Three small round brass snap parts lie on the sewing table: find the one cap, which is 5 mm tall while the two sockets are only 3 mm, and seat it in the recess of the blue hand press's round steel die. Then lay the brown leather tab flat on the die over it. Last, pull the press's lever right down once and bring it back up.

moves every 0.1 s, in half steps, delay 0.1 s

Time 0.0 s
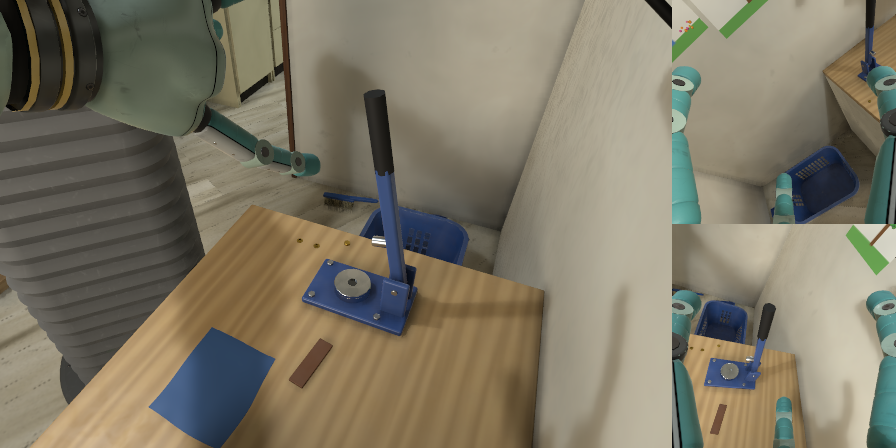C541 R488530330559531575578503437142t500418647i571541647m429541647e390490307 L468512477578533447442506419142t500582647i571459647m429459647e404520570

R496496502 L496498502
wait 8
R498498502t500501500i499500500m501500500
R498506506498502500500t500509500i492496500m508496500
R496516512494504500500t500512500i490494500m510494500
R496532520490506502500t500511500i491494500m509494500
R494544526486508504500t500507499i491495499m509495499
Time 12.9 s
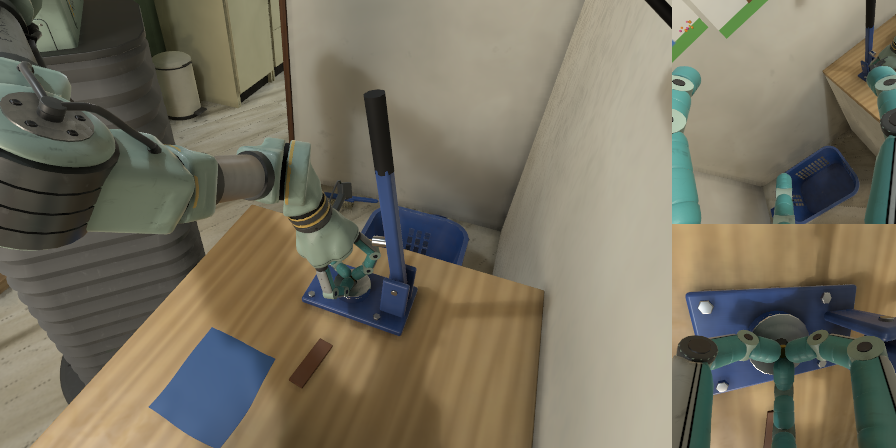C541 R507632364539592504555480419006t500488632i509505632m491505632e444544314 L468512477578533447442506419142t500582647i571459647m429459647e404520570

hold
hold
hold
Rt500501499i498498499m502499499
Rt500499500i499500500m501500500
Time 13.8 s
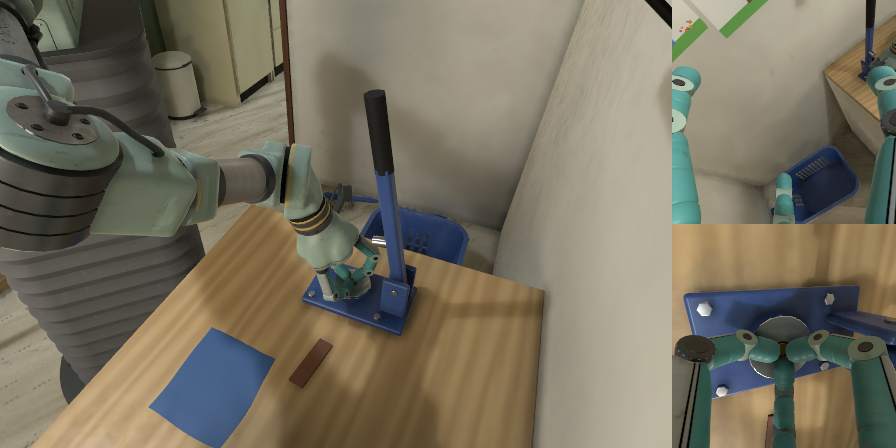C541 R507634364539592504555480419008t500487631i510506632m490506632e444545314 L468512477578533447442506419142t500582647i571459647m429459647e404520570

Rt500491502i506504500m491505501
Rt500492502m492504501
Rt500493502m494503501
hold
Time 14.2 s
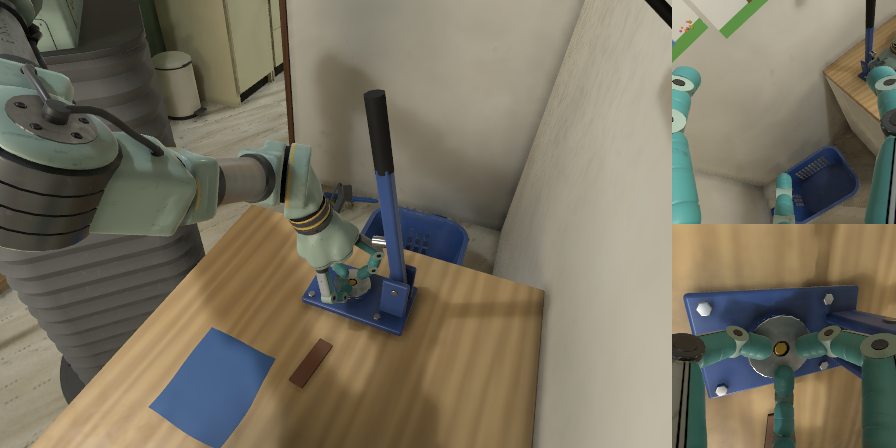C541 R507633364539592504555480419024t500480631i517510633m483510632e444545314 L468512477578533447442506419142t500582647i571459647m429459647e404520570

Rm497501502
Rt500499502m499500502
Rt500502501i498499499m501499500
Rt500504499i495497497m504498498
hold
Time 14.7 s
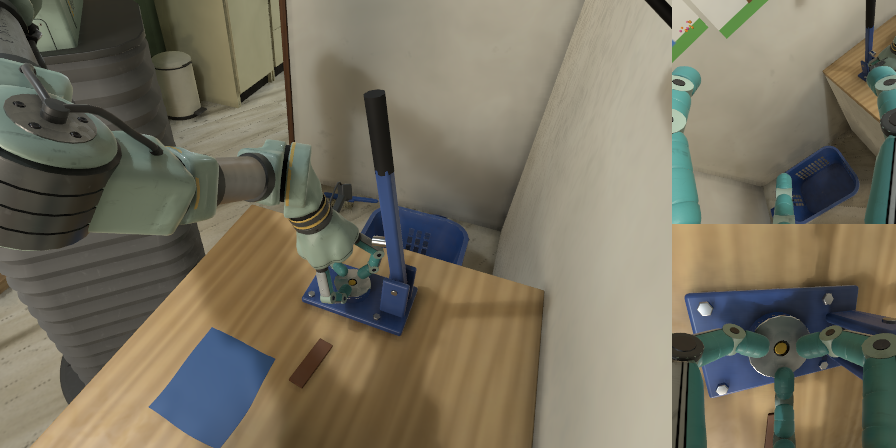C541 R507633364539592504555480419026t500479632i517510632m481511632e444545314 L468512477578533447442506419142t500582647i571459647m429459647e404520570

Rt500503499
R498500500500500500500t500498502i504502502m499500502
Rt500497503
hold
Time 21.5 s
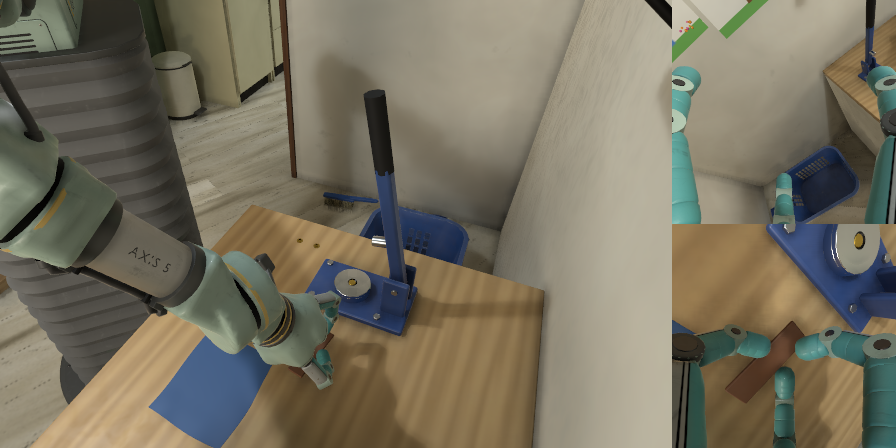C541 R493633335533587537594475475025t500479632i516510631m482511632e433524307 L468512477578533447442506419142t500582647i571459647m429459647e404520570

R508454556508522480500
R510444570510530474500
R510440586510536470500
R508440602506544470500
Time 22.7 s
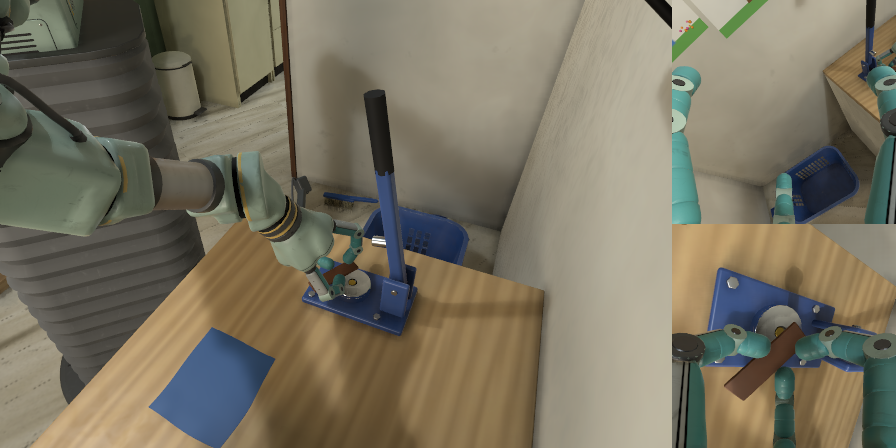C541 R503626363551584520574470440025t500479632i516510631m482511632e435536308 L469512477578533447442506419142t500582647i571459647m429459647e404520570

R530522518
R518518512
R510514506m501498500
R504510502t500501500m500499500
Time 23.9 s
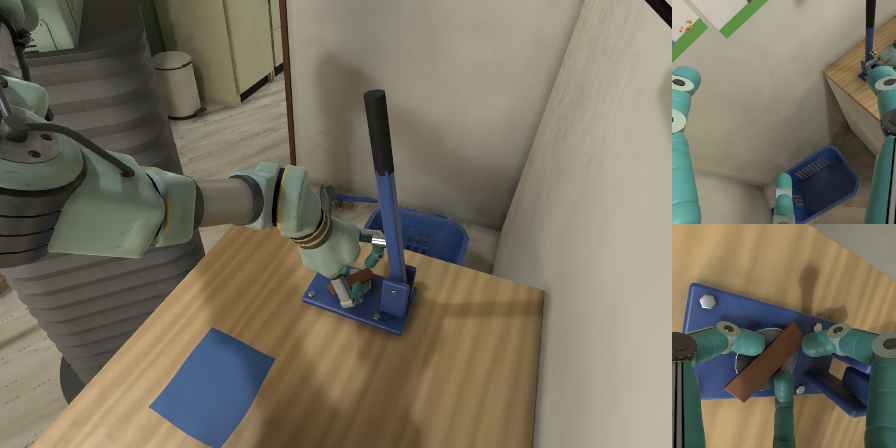C541 R510632366546586522576475440037t500474632i522513632m477513632e438546311 L468512477578533447442506419142t500582647i571459647m429459647e404520570

Rt500499501
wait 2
R492490498t500497501i502501500m498501500
R484480494
R468468488t500496500
R454456480500500498500t500496499i503502500m497502500
R446438474500500494500t500495505i509505508m491505508
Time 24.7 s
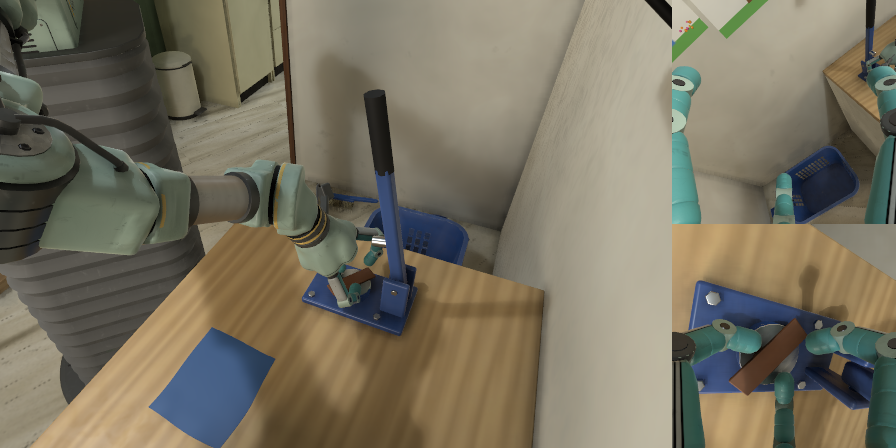C541 R508630365546586522576475440042t500470633i525514632m475515632e437543310 L469512477578533447442506419142t500582647i571459647m429459647e404520570

R444418472502502488500t500493508
R448394472504502482500
R456374470506502474500t500495504e448366484
R468364460508498470500t500496502e430368486
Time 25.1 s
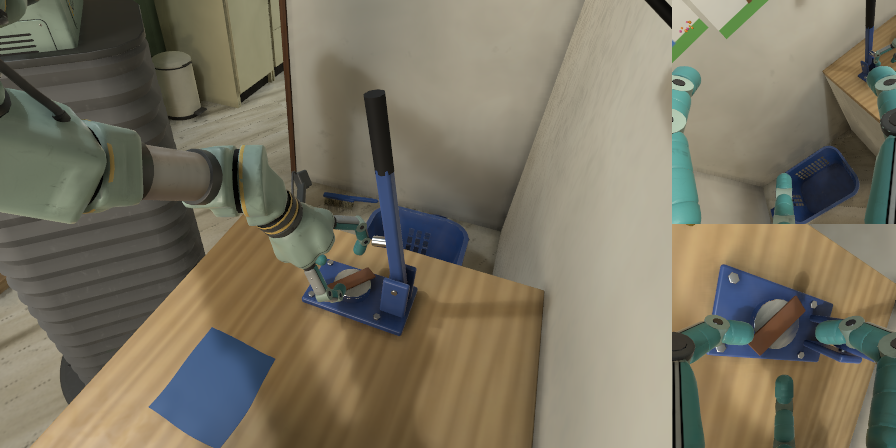C541 R501620361551583522574471439060t500463640i533519640m467520640e433528307 L468512477578533447442506419142t500582647i571459647m429459647e404520570

R480360448512496468500t500500499e408386486
R498366436520488470500
R512370432528478474500
R528376442536468478500
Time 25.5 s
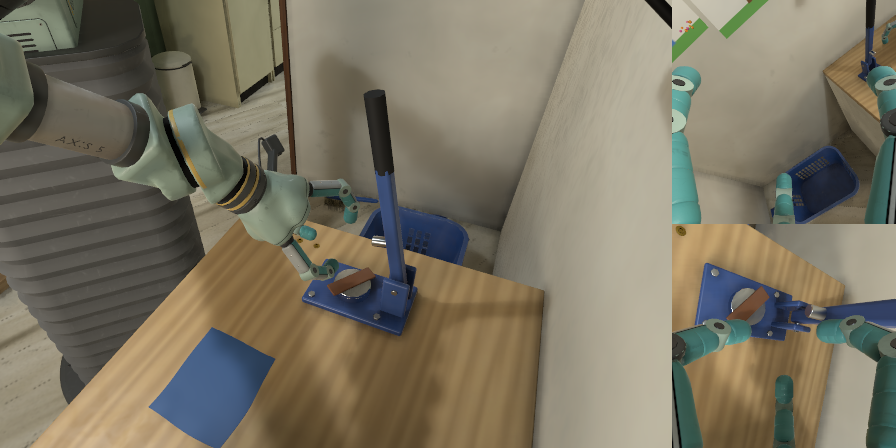C541 R498599354563573527570463438062t500461640i534519640m466520640e420509304 L468512477578533447442506419142t500582647i571459647m429459647e404520570

R538378460540462484500
R544380490544458490500
R548380514544456496500
R548396538542460500500e548516506
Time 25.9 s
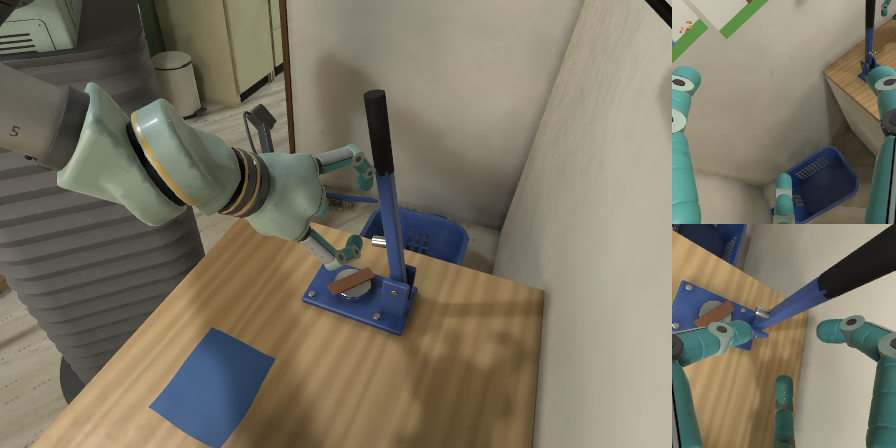C541 R504580347563559551576467444061t500462640i534519640m466520640e412502304 L468512477578533447442506419142t500582647i571459647m429459647e404520570

R546418552536466502500
R544456562526476502500
R542490568516484500500t500502498i496498495m504497495
R540514570508492500500t500505495i495497494m505497494
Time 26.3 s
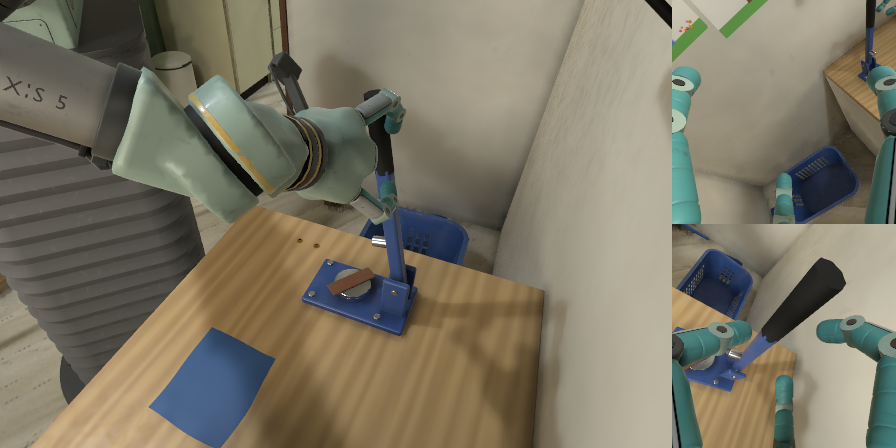C541 R510567353551548571586477454061t500462640i534519640m466520640e419505305 L469512477578533447442506419142t500582647i571459647m429459647e404520570

R538526566t500504495i496498494m504497494
R532526556i496498497m504498497
R524520544t500505497i493496498m507496498
R514512528t500508498i490494499m510494499
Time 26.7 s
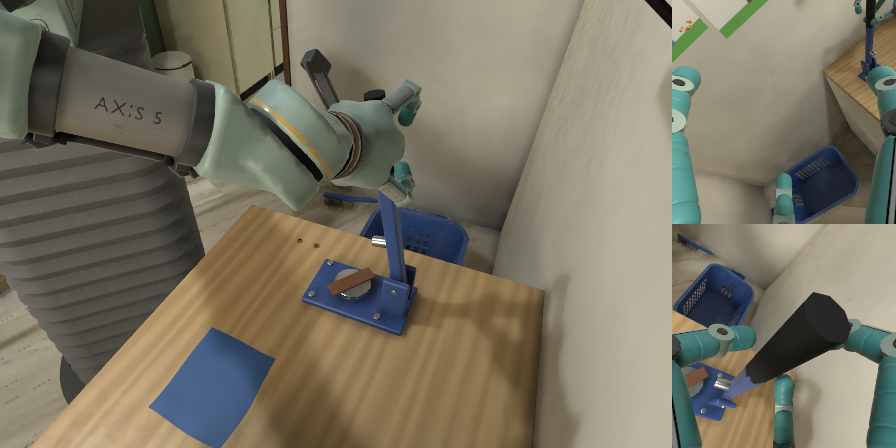C541 R517569364547544576588480457049t500466635i528516634m472516634e427513306 L469512477578533447442506419142t500582647i571459647m429459647e404520570

Rt500508498i489494499m511494499
Rt500507500i489494500m511494500
Rt500506500i495497500m504497500
R496496502t500511500i496497500m504497500
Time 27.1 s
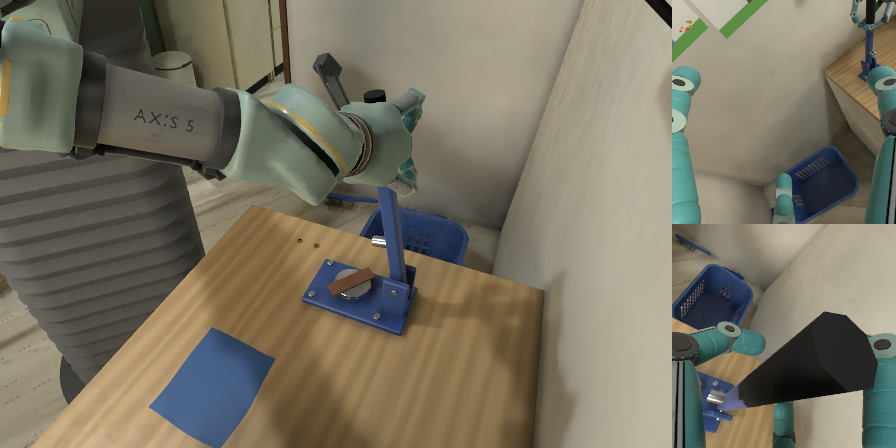C541 R520571368547544576588479457025t500475632i516510633m484509633e429516306 L468512477578533447442506419142t500582647i571459647m429459647e404520570

Rt500504498i494496496m506497496
Rt500501500i498499500m502499500
Rt500500499i499499499m501499499
Rt500508496i491495494m509495494
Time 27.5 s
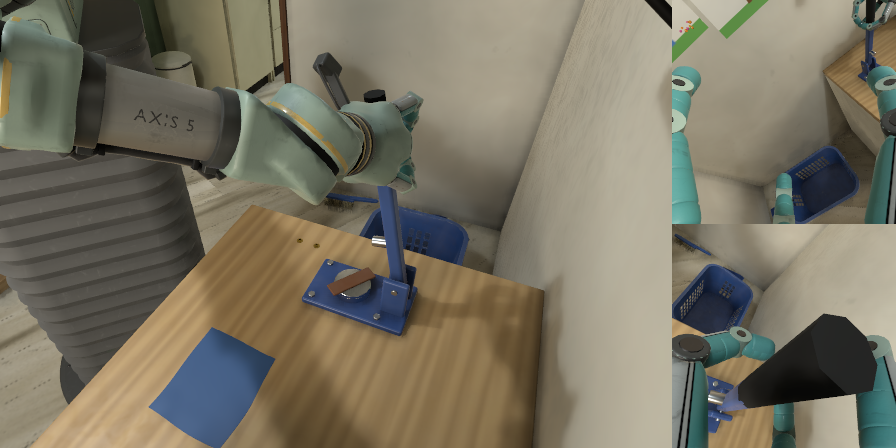C541 R520571368548544576588479457012t500482632i510506631m489506631e429516306 L468512477578533447442506419142t500582647i571459647m429459647e404520570

Rt500503501i501501501m499501501
Rt500502500i497499499m503499499
Rt500499502i504503503m496503503
Rt500500501
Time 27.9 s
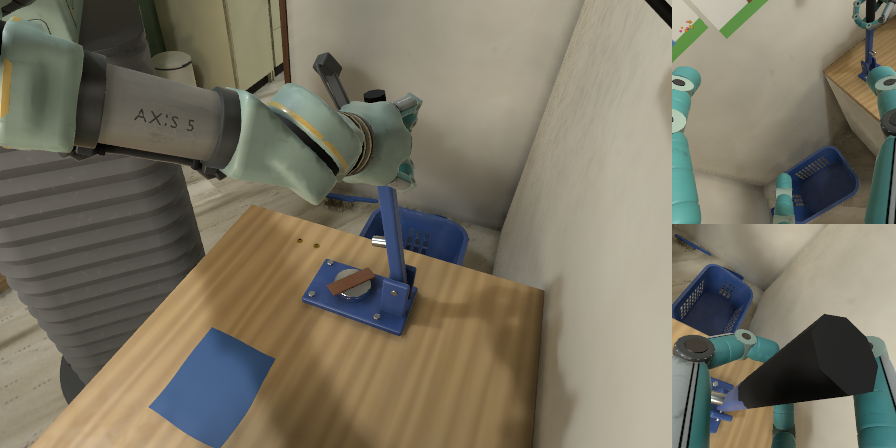C541 R520571368547544576588479457006t500487631i508505630m492505630e429516306 L468512477578533447442506419142t500582647i571459647m429459647e404520570

hold
Ri502501501
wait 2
R482500508496496492500
R466506516492490484500
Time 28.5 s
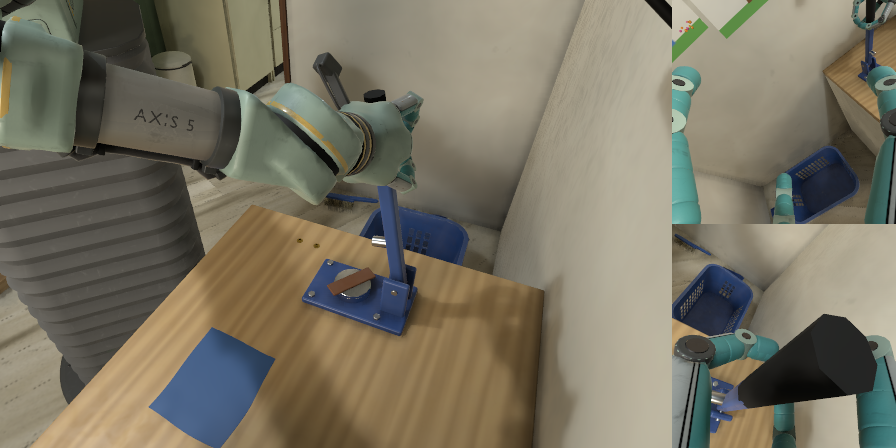C541 R520571368548544576588479457011t500486632i512507632m489507632e429516306 L468512477578533447442506419142t500582647i571459647m429459647e404520570

R442514528486480474500
R422524536480472466500
R404536544472466456500
R390550550464462450500m499499500
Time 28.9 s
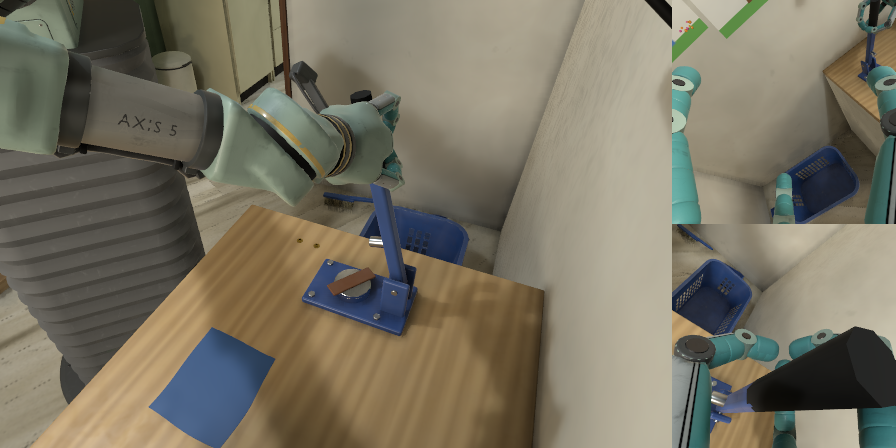C541 R514573371546544577588468466011t500486632i512507632m489508632e427515305 L469512477578533447442506419142t500582647i571459647m429459647e404520570

R386566552458458446500
R386580550452458448500
R394592546448460448500
R402602542444462450500m500498500
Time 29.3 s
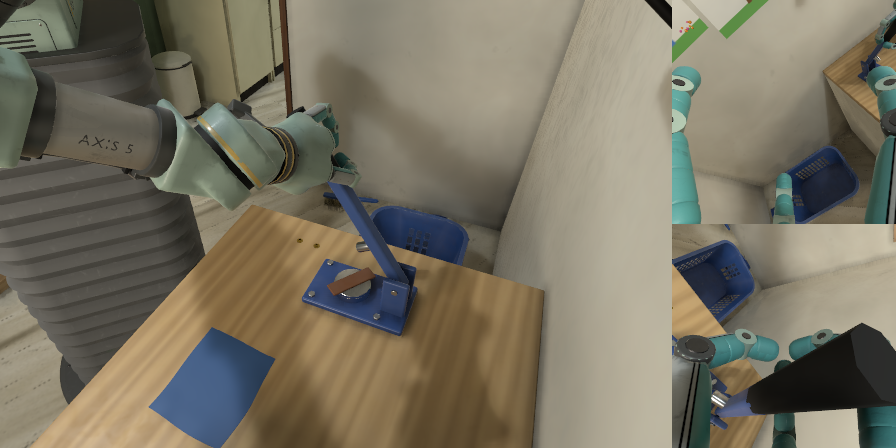C541 R497583378543547577580440493012t500486632i512507632m488507632e422515304 L468512477578533447442506419142t500582647i571459647m429459647e404520570

R414612536442466452500
R422620532440468454500
R436624524440472458500m501499500
R448622518440478460500
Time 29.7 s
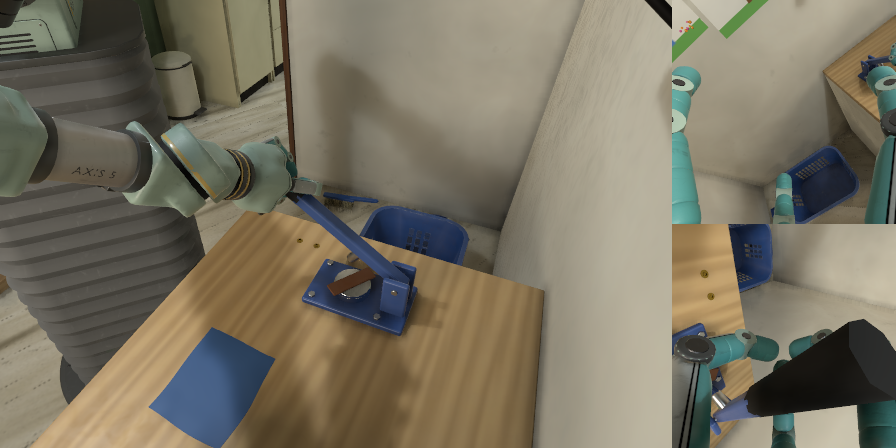C541 R484600384543558569560424527011t500486632i512507632m488507633e421521303 L468512477578533447442506419142t500582647i571459647m429459647e404520570

R460608512448484466500
R472594506454488472500
R478582504462492476500
R484574502466494476500i501497500
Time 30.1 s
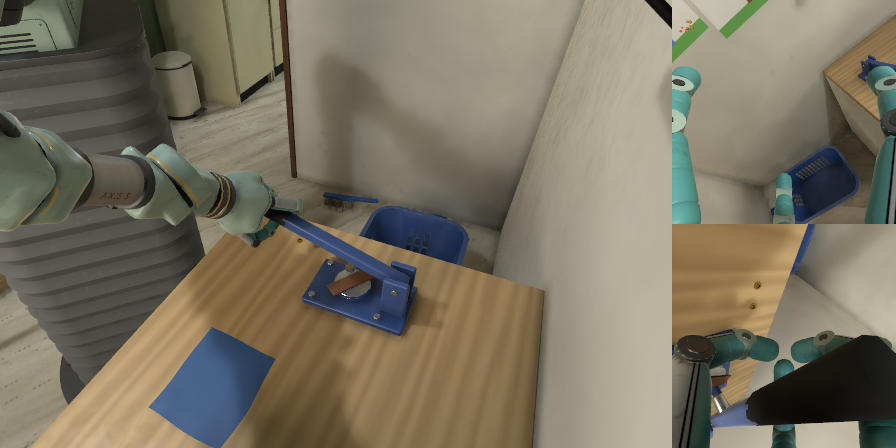C541 R478617386548568556541426554012t500486632i511509633m488507633e428530305 L469512477578533447442506419142t500582647i571459647m429459647e404520570

R490570498470498476500
R494570496474500474500i501496500
R496564496478500474500m500501500
R496556496484500476500i501496500
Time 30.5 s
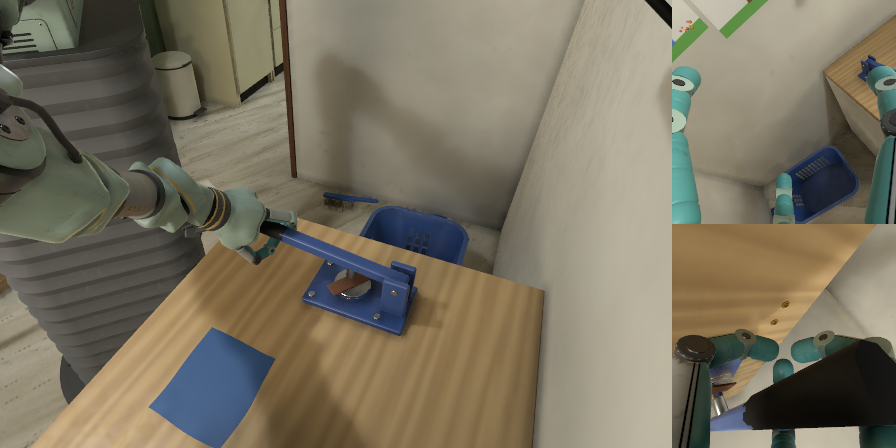C541 R477628386554571546532433566011t500486632i511509633m489506633e436537309 L468512477578533447442506419142t500582647i571459647m429459647e404520570

R496540496i501496500
Ri501496500
hold
hold
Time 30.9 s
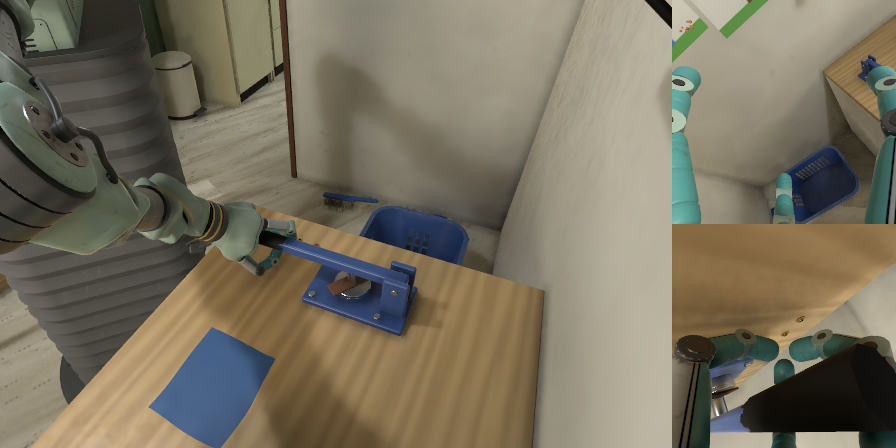C541 R477634386559569542526434571011t500486632i511507633m489507633e440543312 L468512477578533447442506419142t500582647i571459647m429459647e404520570

hold
R496508494498500494500
Ri502497499
hold
hold
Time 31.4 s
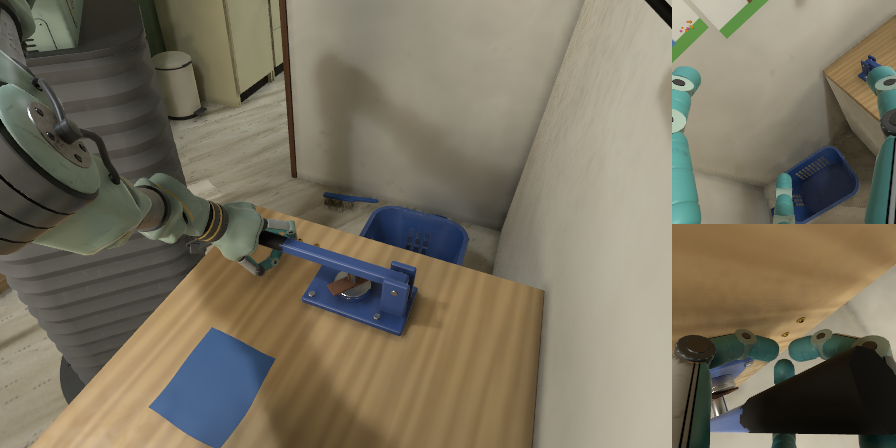C541 R477634386560569541526435571011t500486632i512507632m489507633e440544312 L468512477578533447442506419142t500582647i571459647m429459647e404520570

R494490494506502502500
R494468494514502512500
R496432494526504522500i501497500
R500400496540504530500
R508376496550508536500i500500501
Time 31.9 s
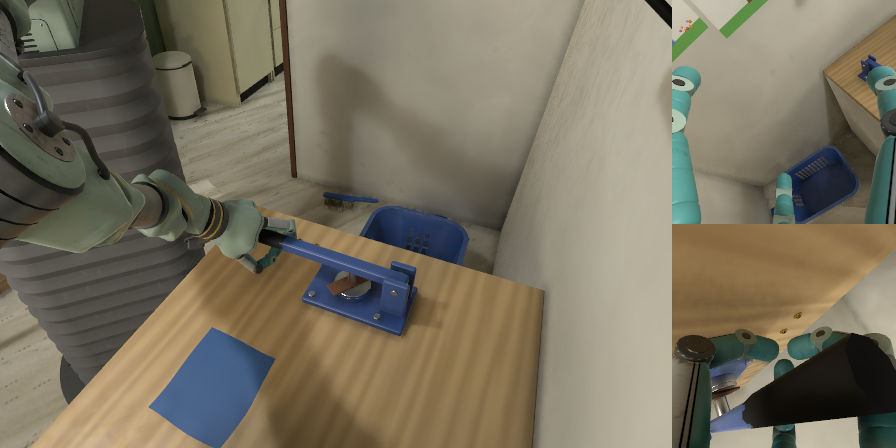C541 R477632386557570543529434569011t500486632i513505632m489507633e437540310 L469512477578533447442506419142t500582647i571459647m429459647e404520570

R516366496558510538500
R530362490562516540500i499501501
R542362486564520540500i499501500
R554366480564524540500i499501500m499499500
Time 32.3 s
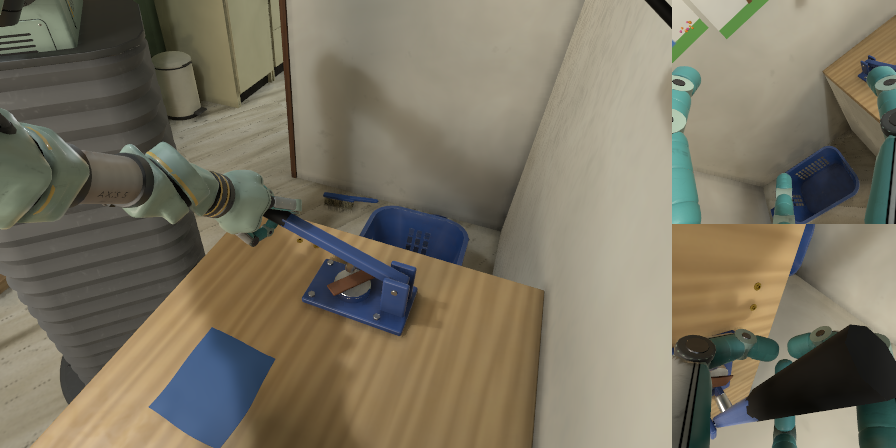C541 R478613385546566559548425547012t500486632i513505633m489508633e425528304 L468512477578533447442506419142t500582647i571459647m429459647e404520570

R566370474562528542500
R576378468558532544500i499501499m499498499e494452504
R584386464556534546500e504462506
R590398460552536546500i500501500m499498500
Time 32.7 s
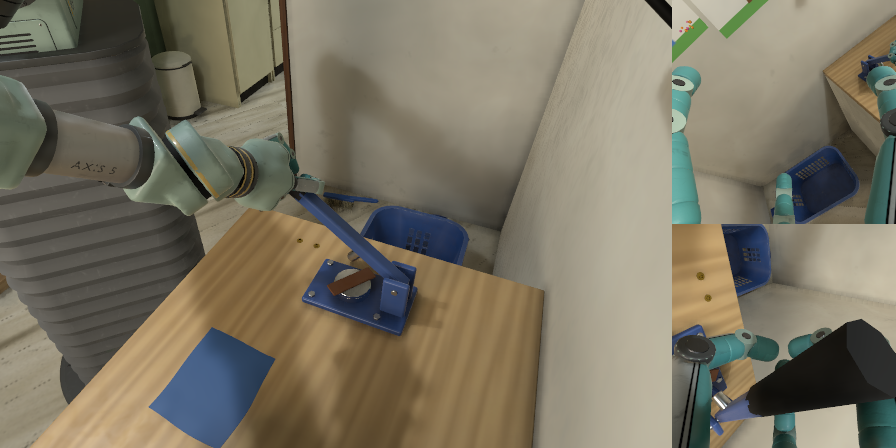C541 R488593382541555573568429515011t500486632i512506633m488507633e421517303 L469512477578533447442506419142t500582647i571459647m429459647e404520570

R594410458548536546500t500496500i504503500m495501500
R592426458540536544500t500487500i511507500m487506500
R584440462534532542500t500483500i515509500m481510499
R572456466528528536500m482510499
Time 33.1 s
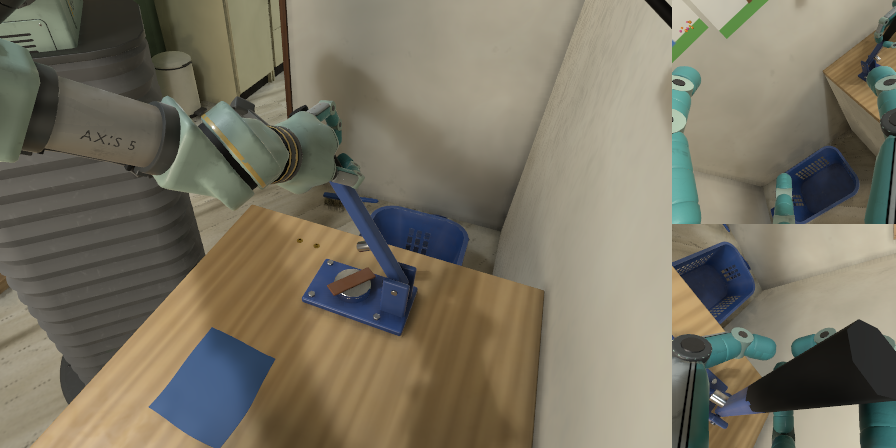C541 R502579376543546578584448484021t500481632i515509632m484509632e423513304 L468512477578533447442506419142t500582647i571459647m429459647e404520570

R560468472522524530500m487507499
R550476476518522526500
R546480478514520522500i501500500m500500501
R540484480512518520500m506498501
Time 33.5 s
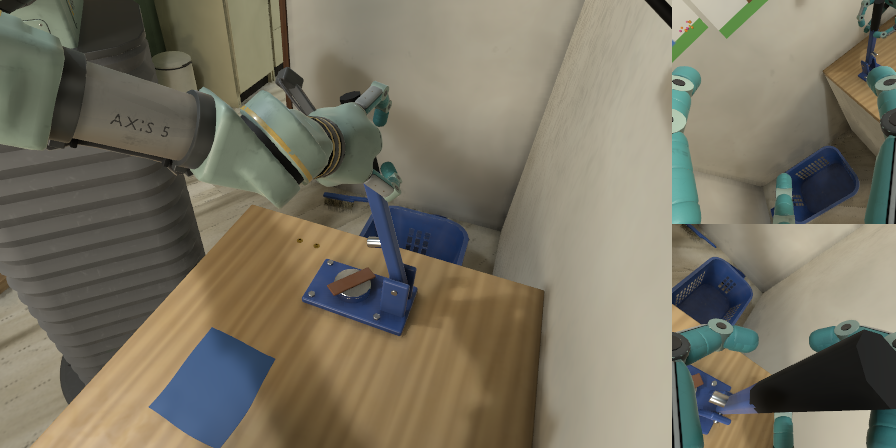C541 R513574371546544578588467467052t500468632i527516633m466519631e427513306 L469512477578533447442506419142t500582647i571459647m429459647e404520570

R534486484510514516500m507497501
R520490488506510512500
R510492494
hold
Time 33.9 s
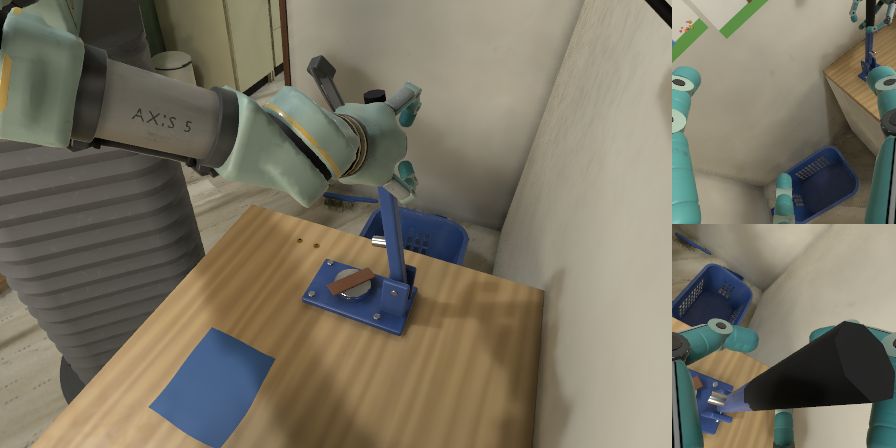C541 R519572368547544576588478458048t500469632i527516633m472516632e430514307 L468512477578533447442506419142t500582647i571459647m429459647e404520570

hold
hold
hold
R490492492t500497505i508505510m492505510
R486486482t500486513i514508514m486508514
